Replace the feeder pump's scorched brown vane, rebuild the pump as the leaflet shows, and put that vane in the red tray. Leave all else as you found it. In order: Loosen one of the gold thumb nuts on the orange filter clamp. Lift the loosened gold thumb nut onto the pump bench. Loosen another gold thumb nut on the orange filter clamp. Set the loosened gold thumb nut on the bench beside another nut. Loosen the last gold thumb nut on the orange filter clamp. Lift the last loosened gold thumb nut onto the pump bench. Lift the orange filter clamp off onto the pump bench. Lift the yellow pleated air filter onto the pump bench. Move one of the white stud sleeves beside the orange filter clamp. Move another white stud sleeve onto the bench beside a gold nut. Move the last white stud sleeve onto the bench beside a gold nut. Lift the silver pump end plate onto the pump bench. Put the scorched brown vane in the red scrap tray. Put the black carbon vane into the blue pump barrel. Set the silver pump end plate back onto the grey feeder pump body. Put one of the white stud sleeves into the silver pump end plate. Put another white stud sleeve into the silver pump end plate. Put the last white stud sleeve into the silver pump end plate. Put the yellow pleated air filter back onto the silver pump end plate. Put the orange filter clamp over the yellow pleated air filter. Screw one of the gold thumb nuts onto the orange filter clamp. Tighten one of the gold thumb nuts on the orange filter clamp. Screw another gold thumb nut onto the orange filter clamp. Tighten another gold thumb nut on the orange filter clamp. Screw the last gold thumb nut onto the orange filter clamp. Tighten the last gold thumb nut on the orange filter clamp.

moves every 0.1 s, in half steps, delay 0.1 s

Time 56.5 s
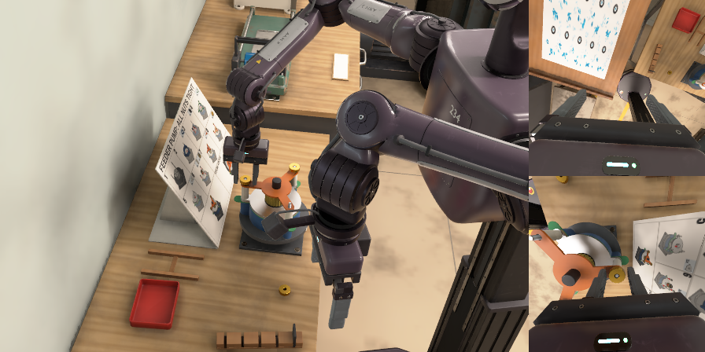C541 R500765549500600500402500518038e549656589 L533676391500600501486499599110e603605365

R503498499500608500500
R504498501500608500500
R503500499500606500500e496510495
R503500499500606500500
R501498498500606500500
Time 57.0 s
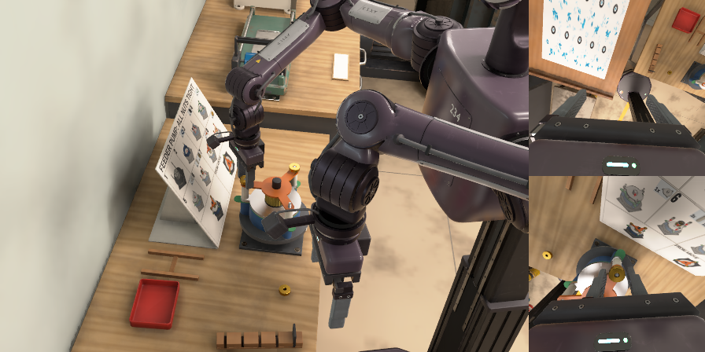C541 R500766549500600500464500593038e551660590 L533676391500600501486499599110e603604365

R502498501501606498500
R502498501500608500500
R503498499502608501500e498506499
R503498499500606500500
R501498498500606500500
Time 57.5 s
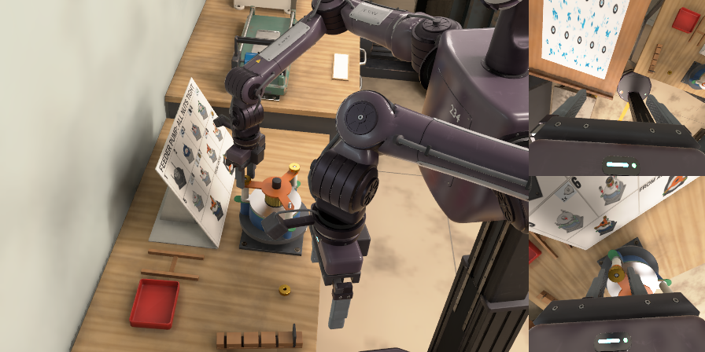C541 R500765549500600500562500578038e552662590 L533676391500600501486499599110e603605365

R504500501501608498500
R503498499500606500500
R502498501500606500500
R503500499500608500500e498508496
R503500499500608500500
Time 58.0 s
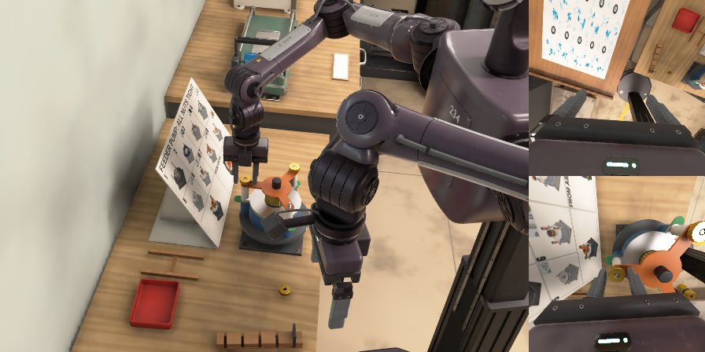C541 R500765549500600499599500487038e553666591 L533676391500600501486499599110e603605365

R501498498500606500500
R503498499501606498500
R503498499500606500500e496508495
R503498499500606500500
R503498499500608500500
